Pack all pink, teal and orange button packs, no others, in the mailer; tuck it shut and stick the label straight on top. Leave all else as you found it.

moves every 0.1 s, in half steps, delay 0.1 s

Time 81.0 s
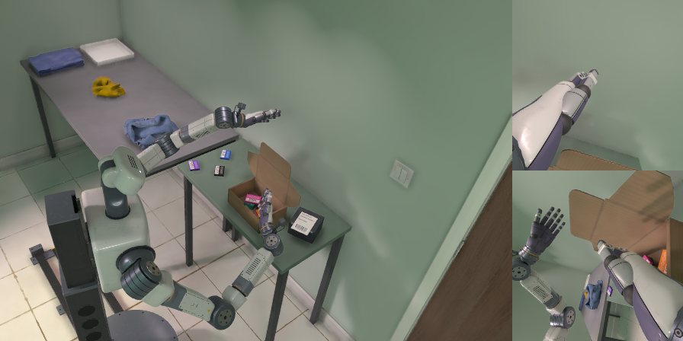C540 R524807583423471556553519583028t555603575i527641600m504653602r482645597l460620589e500847474 L544761637584546471460514409028t555396574i527357597m504350606r482355598l460377585e429794642

R481516570479536493500 L538494477475498477500
R481516561481536489500 L540498473475500477500
R482516554484536486500 L540500472476500478500
R483516551486534485500 L539504470476500478500
R482514549488534486500 L539506465476502478500
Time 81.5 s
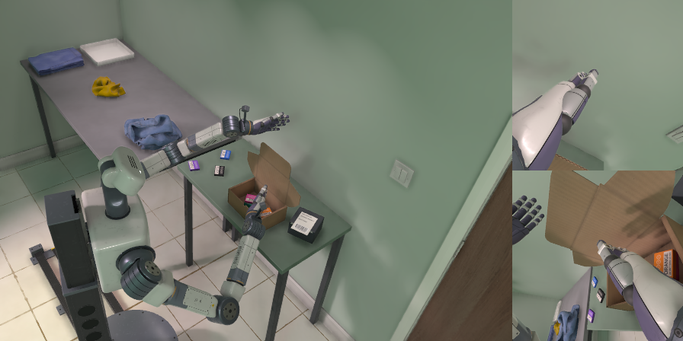C540 R519812601442489581577526558028t555603575i527641600m504653602r482645597l460620588e503843475 L555759631591521464462501407028t555396574i527357597m504350606r482355598l460377585e437801637

R483514546490536485500 L538510464474504479500
R489512532492526488500 L527508473481502485500
hold
R503502501499504498500 Le498500501
L499500498500500500500
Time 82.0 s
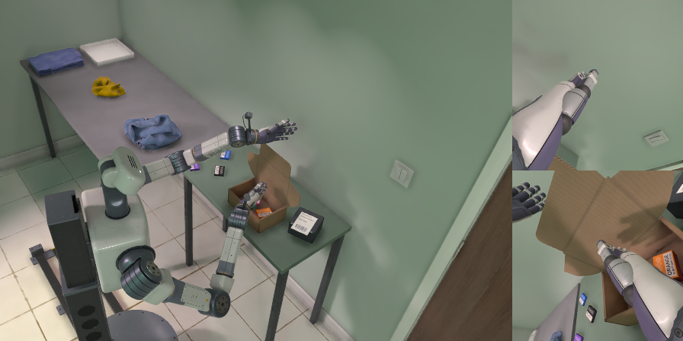C540 R517815609459499591589522540028t555603575i527641600m504653602r482645597l460620588e495849485 L561760624592504460461492408028t555396574i527357597m504350606r482355598l460377585e444808631

hold
R501504502 L500506500
R502520504 L500522500
R502532504 L497534499
R504534503 L491532495
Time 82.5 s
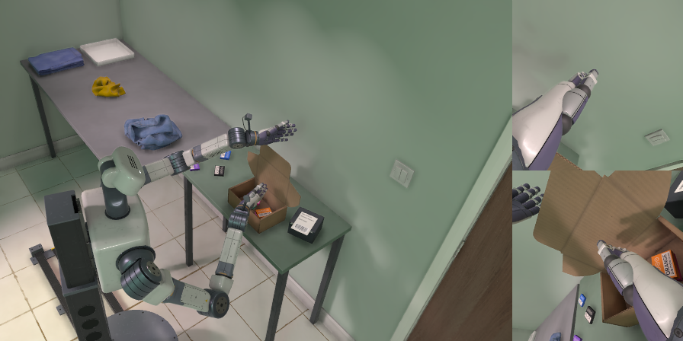C540 R517818610459498591589522540028t555603575i527641600m504653602r482645597l460621588e494850485 L561763624592504460461492408028t555396574i527357597m504350606r482355598l460377585e443809631

R504526503 L484520490
R501516502 L481514485
Rl500502497 L480514483e483514506
L481516485e482510509
L480518483
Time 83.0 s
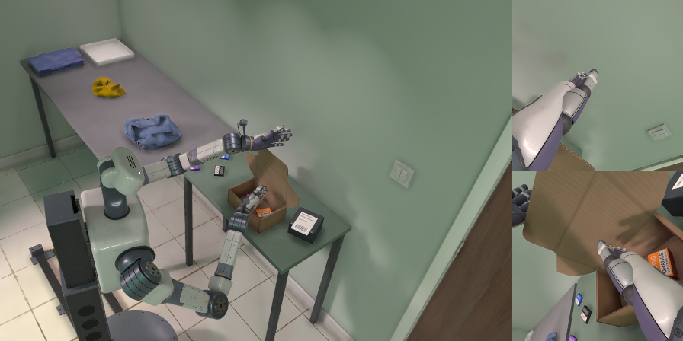C540 R517820610459500591589521540029t555603575i527641600m504653602r482645597l460621588e494850484 L556766620592504460461493408028t555396574i527357597m504350606r482355598l460377585e439814632

L478518482499500498500
L474520479500502496500
L470520475503502492500m500501500
Ri500503496 L466520472505500488500m500497496
L465528470508500485500
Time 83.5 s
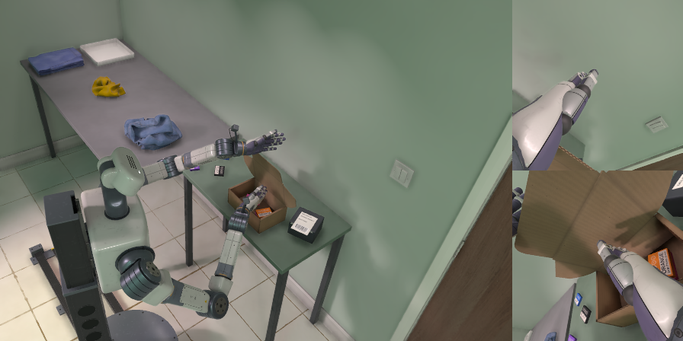C540 R517821610459500591589521540029t555603575i527641600m504653602r482645597l461621588e494850484 L548769614592504460460496408027t555396574i527357597m504352608r482355598l460377585e435818633

L466536472509500482500e460550495
L470548475511502481500
L474556479514502478500
L485570487514502475500
L491568491516502470500
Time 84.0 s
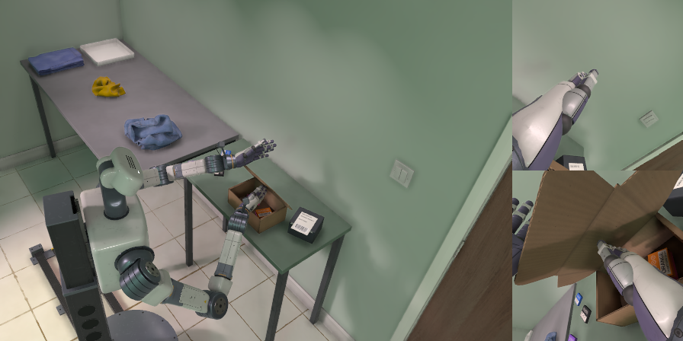C540 R517820610459500591589521540028t555603575i525641600m504653602r482645597l461621588e494850484 L539778607592495460461512409028t555396574i527357597m504350606r482355598l460377585e426829632

Ri503503497 L491566491520502468500
R503512501t502500500i502503496 L495556494519502471500e472582438
Ri501503496l499503496 L504526500508502485500
Ri500501498 L513490505494500501500
Rt503499499i500499500l499503496 L521454512483500515500
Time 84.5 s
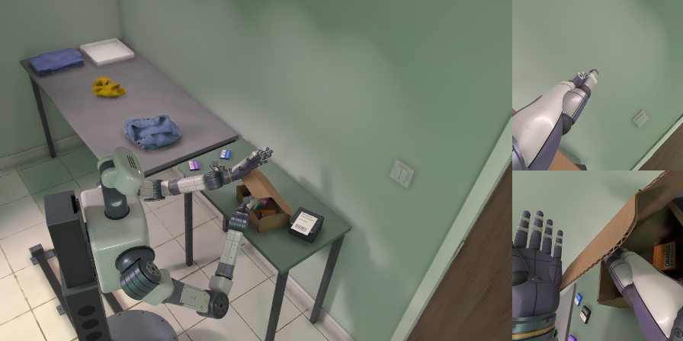C540 R518821610459500591589520540029t554604575i527644596m504653602r482645597l461621588e494850484 L537787606590486458464530412028t555396574i527357597m504350606r482355598l460377585e417845623

R502508499i500499501l499502496 L529434517478500522500
R502496499l499502495 L536424527477500527500e551398549
R500482500t499500500l499502495 L540424532479500526500e552398537
R499470498l499502495 L536412532484500521500e554406523
R497468499l500501498 L524414522489500514500e547424510
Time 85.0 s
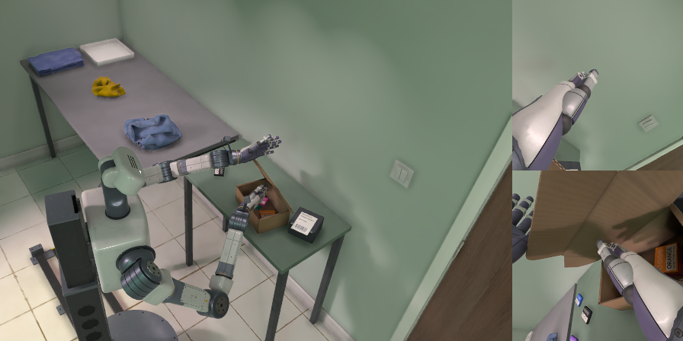C540 R518818610459499591589522540029t556604574i527643597m504653602r482645597l460622586e494850484 L546770612592497460460505408028t555396574i527357597m504350606r482355598l460377585e429825633

R499480498l500500499 L512446510e525454506
hold
Rl500500499 L501502502500500500500
Rl500500499
Rl500500499
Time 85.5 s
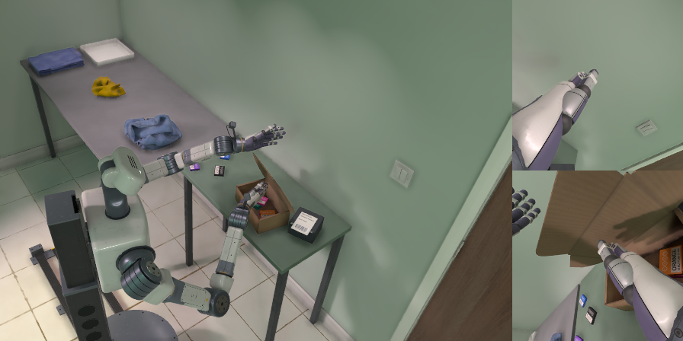C540 R518815610460498591589522540029t555604574i527643597m504653602r482645597l461620589e495849485 L548761614592500460460500408028t555396574i527357597m504350606r482355598l460377585e435814635

R504502509500510500500l499503496 L491504487505504491500
R511502523500522500500l499504495e466514539 L479508470514508480500
R513504531500528500500e464510544 L472512460519512471500
R511506528500526500500e473504536 L470512457520514468500
R508518516500516500500e486502516 L471514454520514468500
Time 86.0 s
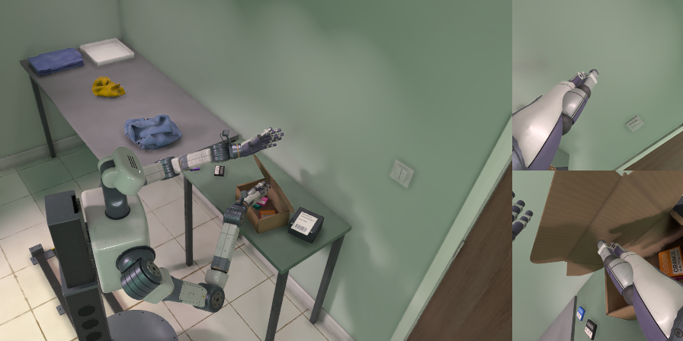C540 R520815615473499596594522527029t555604574i527643597m504653602r482645597l461620589e490851491 L543762608588490454455515412028t555396574i527357597m504350606r482355598l460377585e431820634

R505528506e503500496 L473514453521514470500
R504530503e511498486 L475514459517514471500
R503526501e512498488 L480516463516512474500
R503516501e507498492 L489520478511508481500
Re500502496 L504526494
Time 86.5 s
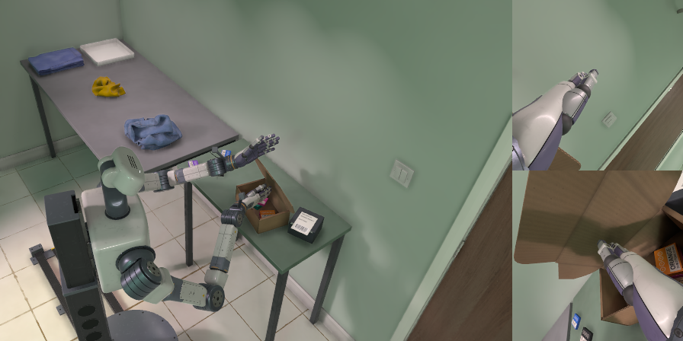C540 R521820616478499597595521522029t555604574i527643597m504653602r482645597l461620589e490851491 L536766596578478442453541422028t555396574i527357597m504350606r482355598l460377585e426835628

L511530504501502497500
R502512499 L512528505
L510524506
L509520505500500500500
L509520505
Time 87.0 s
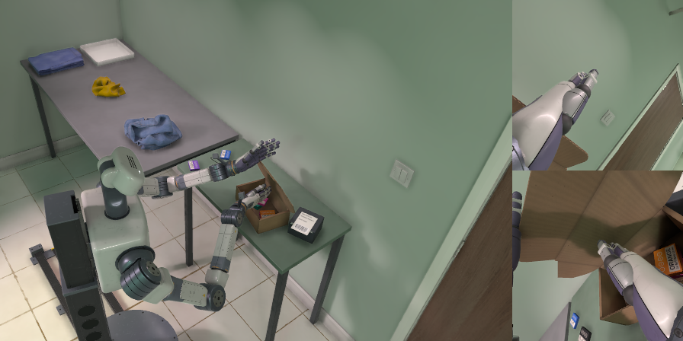C540 R521821616477500597595521522029t555604574i527643597m504653602r482645597l461620589e491850491 L538771596577477440453544423028t555396574i527357597m504350606r482355598l460377585e425841624

hold
hold
hold
L515516508l500500499
L524522513495500503500
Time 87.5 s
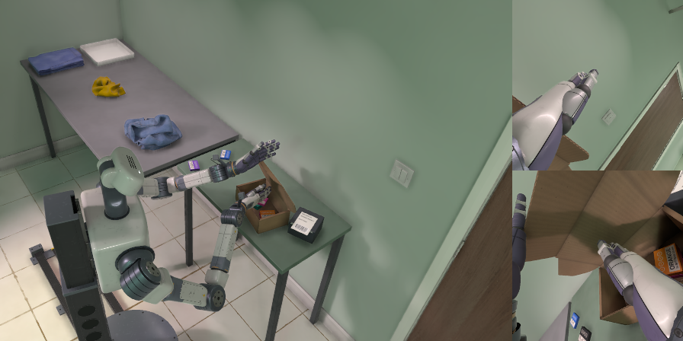C540 R521821616477500597595521522029t555604574i527643597m504653602r482645597l461620588e491850491 L538772596577478440454544423028t555396574i527357597m504350606r482355598l460377585e425841623

L528528515
L528530515493502504500l500500501
L530536516493502504500l500500501
L530538516493502504500
L528540515495500503500
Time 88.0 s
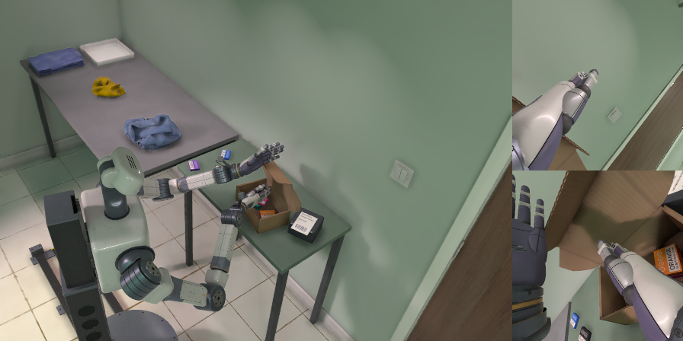C540 R521821616477500597595521522029t555604574i527643597m504653602r482645597l461621588e491850491 L544778599578479441453541422028t555396574i527357597m504350606r482355598l460377585e427842622

L524540513496500502500l500500499
L521542512
L519542511
L515530508l500500501
Ll500500501
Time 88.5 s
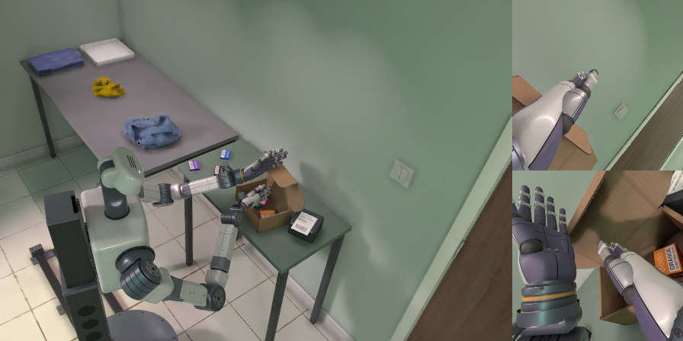C540 R521821616477500597595521522029t555604574i527643597m504653602r482645597l461621588e491850491 L548787602579479442452540422028t555396574i527357597m504350606r482355598l460377585e427846617

hold
Ll500499499
hold
L501490502497502504500m500501500l500499498
L497470499495504507500m500497496
L494452496492504511500
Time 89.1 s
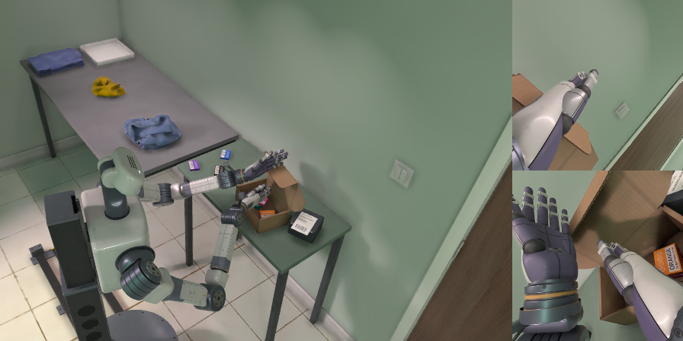C540 R521821616477500597595521522029t555604574i527643597m504653602r482645597l460621588e491850491 L548786602579480442451538421027t555396574i527357597m504352608r482355598l460376584e428846617

L491450495491502513500l500501501e496434560
R503504501 L491452495491502518500l500501501e496428560
R503490501 L491456495492502520500e497426553
R502478499 L494456496489502523500l500501501e502426544
R499466498 L495454498487500524500e504416540
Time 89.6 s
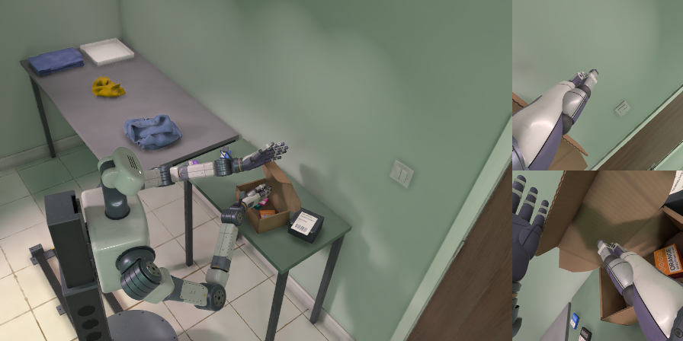C540 R522819616478500597595522522029t555604574i527643597m504653602r482645597l460621588e491850491 L546774600580487442445523420028t555396574i527357597m504350607r482355598l460377585e427830631

R497472499 L494462496490500521500e504430531
L496480497495500512500e501464515
Ll500499500
hold
R500500500l500502498
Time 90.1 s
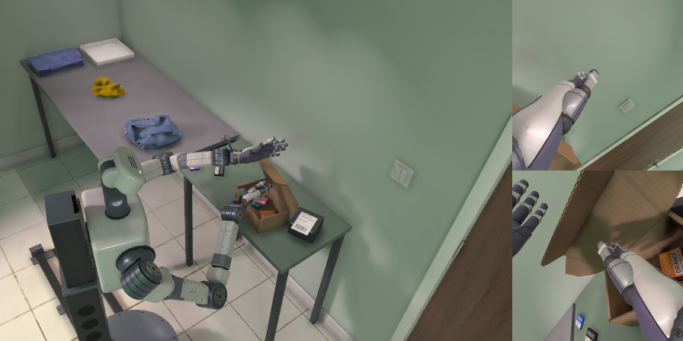C540 R522815616478499597595522522029t555604574i527643597m504653602r482645597l460621587e492848492 L545768600581493442443511419028t555396574i527357597m504350606r482355598l460377585e428817637

R498496492l500500499 L500498504
R492486457502504499500l500500499 L502492530500502504500
R489474419503508496500l500501499e499528443 L503486561499504512500
R495468400504508494500 L500484578498506510500
R506464399505506493500 L499490579497506508500
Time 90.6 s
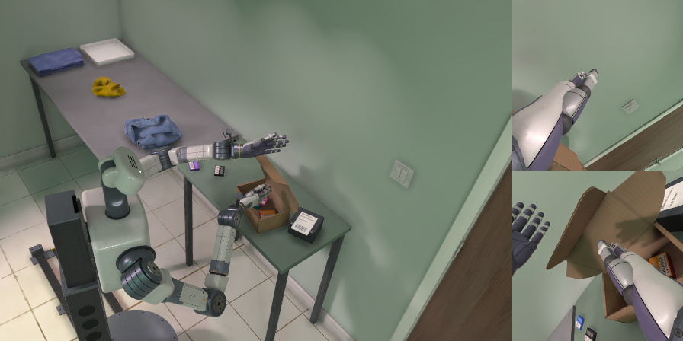C540 R520811605481498598596520519029t555604574i527643597m504653602r482645597l460623585e491851487 L546766608580497441441508420028t555396574i527357597m504350606r482355598l460377585e425811640

R527464404506508495500e517504425 L501504580497506504500
R546464408506508495500e532488420 L504512581496504502500
R556464410505508493500e534482419 L502522577496502500500
R557464412505508493500e526482422 L502528572494500496500
R557464412505508493500e521482425 L501538571493498495500
